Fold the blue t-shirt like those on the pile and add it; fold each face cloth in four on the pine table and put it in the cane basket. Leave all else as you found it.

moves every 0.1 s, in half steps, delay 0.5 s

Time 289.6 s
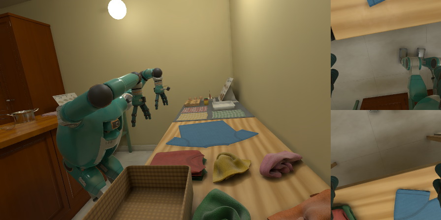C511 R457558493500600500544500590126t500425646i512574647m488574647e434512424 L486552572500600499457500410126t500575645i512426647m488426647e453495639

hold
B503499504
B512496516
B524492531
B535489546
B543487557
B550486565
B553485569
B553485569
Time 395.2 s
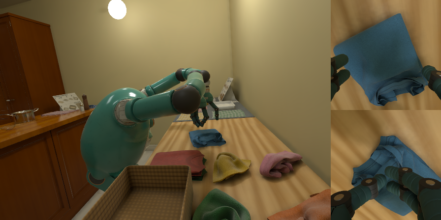C511 R536567469504599510427496568000t500494645i512506647m488507647e513523393 L551567501500600500589500454100t500559646i512442647m488442647e528502572

R509508509503464497500t500503498i500497498m500498499 L493518497500478500500
R507510508503466497500t500497501i500501501m500502501 L494518499502480501500
R506510507503468497500 L496518498500482500500
R506508507503470497500t500499500m500501500 L496518498500482500500
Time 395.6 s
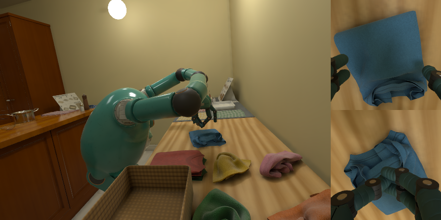C511 R539568470503599513410497544000t500499643i512501645m488502645e513524393 L547570499500600500596500471100t500559646i512442647m488442647e528503571

R505508509502474496500m500501500 L497518501500484500500
R504514511501484498500 L500522500500490500500
R501520512 L500526500
R501524512 L500530500
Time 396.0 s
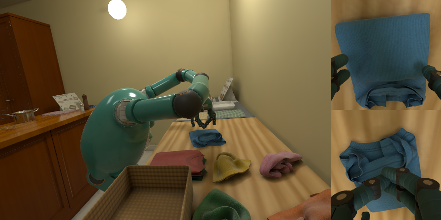C511 R541570471501599516402498519000t500496644i512503646m488504646e515527394 L546574499500600500599500487100t500559646i512442647m488442647e529503570

R501524513 L500532500
R499522513 L500530500
R500520511m500499500 L500526500
R499512506 L500516500
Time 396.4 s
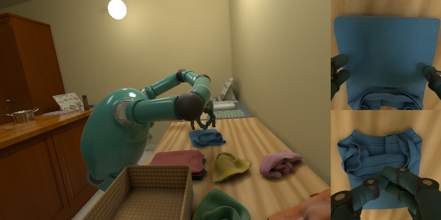C511 R542573474500598517400500503000t500495644i512503646m488504646e516529395 L546579499500600500600500497100t500559646i512442647m488442647e530505570

R499504502i500500499
hold
hold
hold
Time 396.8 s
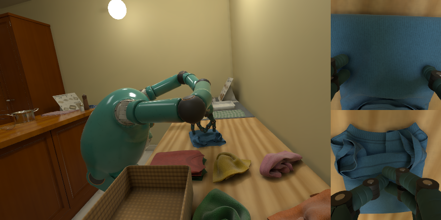C511 R542578476500598518400500503000t500495644i512503646m488504646e518532397 L546585499500600500600500497100t500559646i512442647m488442647e531509569

L500500500
L500502500
Ri500499500 L500504500
L500506500
